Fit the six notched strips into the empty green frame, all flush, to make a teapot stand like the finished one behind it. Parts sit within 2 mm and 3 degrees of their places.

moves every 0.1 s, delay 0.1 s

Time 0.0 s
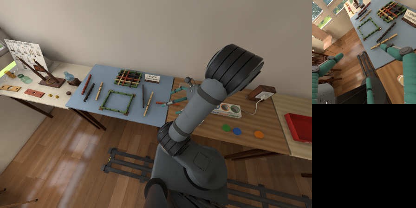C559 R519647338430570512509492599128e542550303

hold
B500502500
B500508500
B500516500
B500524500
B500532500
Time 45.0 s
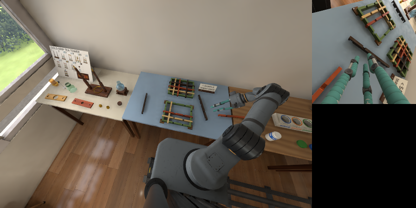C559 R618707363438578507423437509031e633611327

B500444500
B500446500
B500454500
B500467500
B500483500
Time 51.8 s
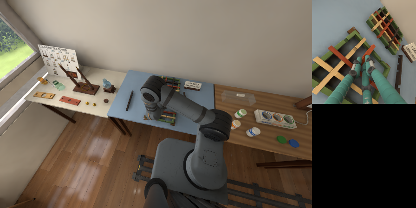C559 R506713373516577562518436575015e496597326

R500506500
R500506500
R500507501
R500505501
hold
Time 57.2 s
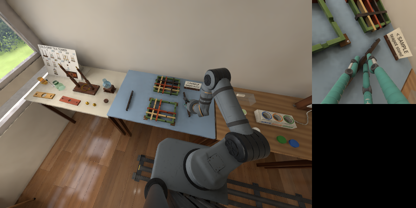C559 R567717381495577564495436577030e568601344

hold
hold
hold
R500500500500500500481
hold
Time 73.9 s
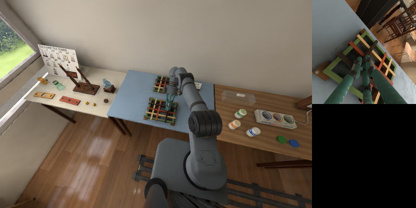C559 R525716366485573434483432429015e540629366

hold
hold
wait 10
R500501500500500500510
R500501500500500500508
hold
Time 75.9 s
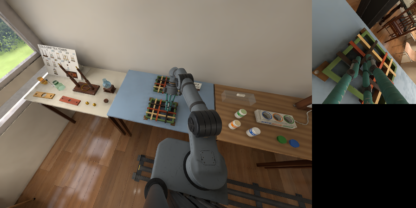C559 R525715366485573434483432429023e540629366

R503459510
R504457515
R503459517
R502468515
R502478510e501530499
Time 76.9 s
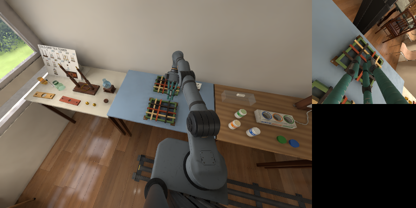C559 R527689376485574434482432429023e541625367

hold
hold
hold
hold
hold
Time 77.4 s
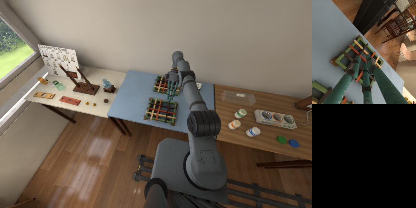C559 R527689375485573434482432429023e541625367

hold
hold
hold
hold
hold
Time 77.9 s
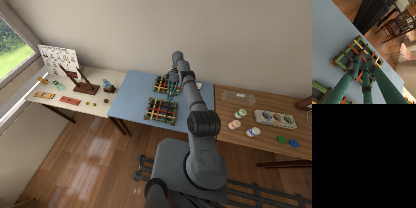C559 R527689375485573434482432429023e541625367

hold
hold
hold
hold
hold
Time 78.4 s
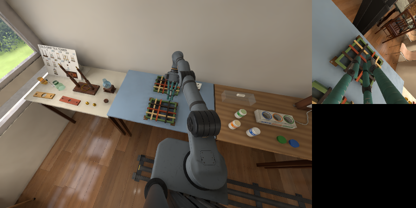C559 R527689375485573434482432429023e541625367

done
